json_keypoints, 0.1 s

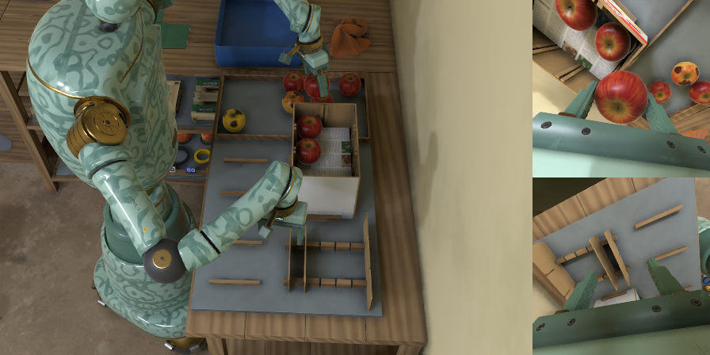R 453 -320 206, -1 0 -100, -99 16 1, 78. L 535 150 247, 19 -14 -97, -43 88 -21, 70. Base. Camera 483 -1120 1454, -5 61 -79, 100 5 -2
{"right": {"points": [453.8, -319.4, 325.7, 501.1, -327.7, 205.3, 404.4, -312.2, 206.1]}, "left": {"points": [512.4, 166.1, 363.8, 515.8, 189.2, 237.9, 554.5, 110.4, 256.4]}, "base": [0.0, 0.0, 0.000]}

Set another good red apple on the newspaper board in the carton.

{"right": {"points": [453.8, -320.0, 325.6, 501.1, -328.1, 205.2, 404.5, -312.6, 206.0]}, "left": {"points": [533.1, 118.7, 376.6, 539.0, 140.3, 250.9, 570.5, 61.0, 268.9]}}
